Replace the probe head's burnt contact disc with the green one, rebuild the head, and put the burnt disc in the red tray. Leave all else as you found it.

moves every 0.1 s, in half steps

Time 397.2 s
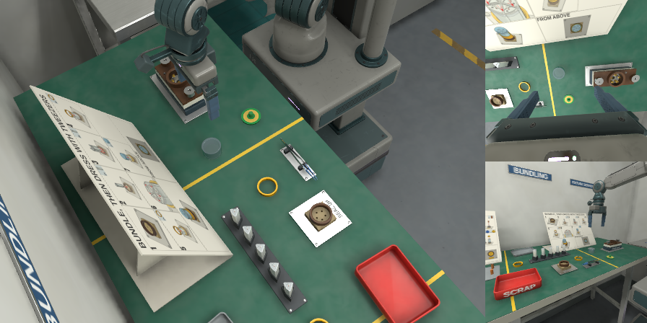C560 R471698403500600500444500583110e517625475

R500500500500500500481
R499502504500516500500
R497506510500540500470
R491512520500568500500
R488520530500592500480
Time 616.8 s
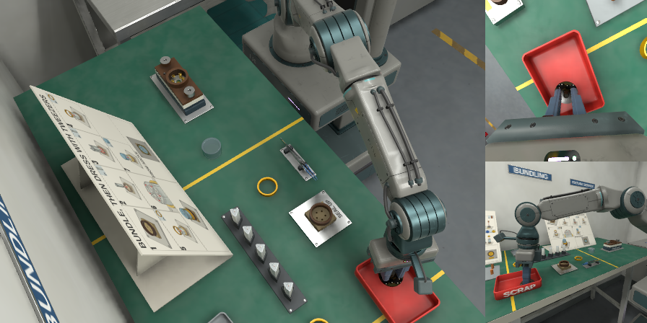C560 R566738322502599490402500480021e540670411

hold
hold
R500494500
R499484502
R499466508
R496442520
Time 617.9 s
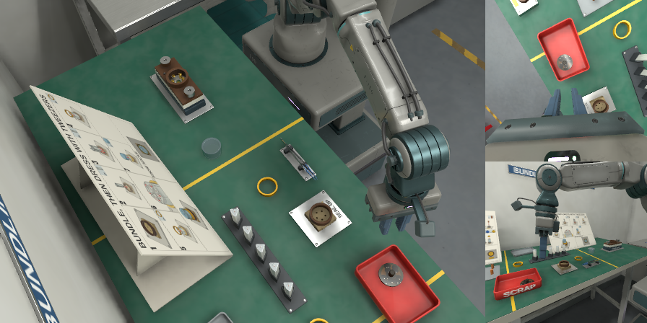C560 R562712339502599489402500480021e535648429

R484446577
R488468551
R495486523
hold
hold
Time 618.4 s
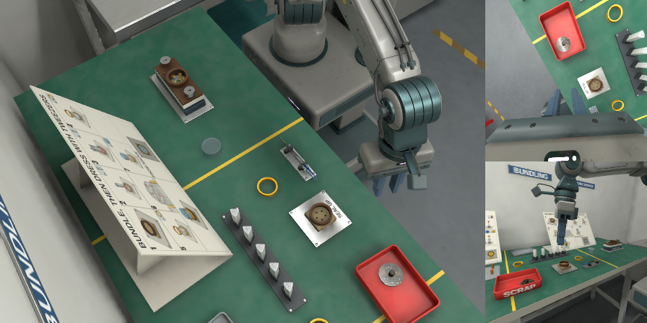C560 R559704351502599490402500480021e532639441

hold
hold
hold
hold
hold
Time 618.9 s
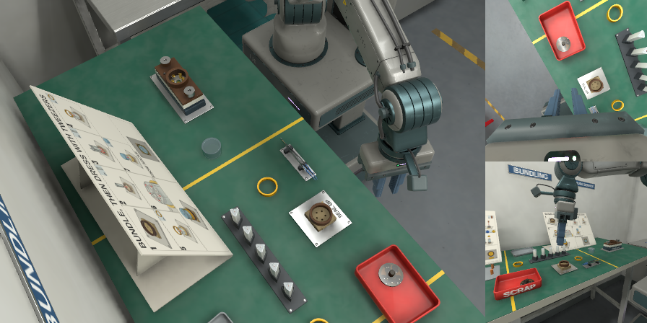C560 R559704351502599490402500480021e532639440

hold
hold
hold
hold
hold
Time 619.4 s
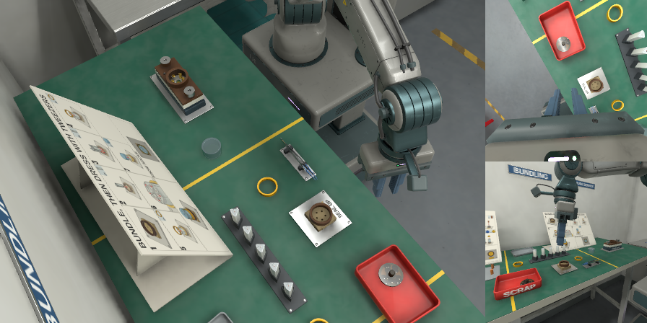C560 R559704351502599490402500480021e532639440

done
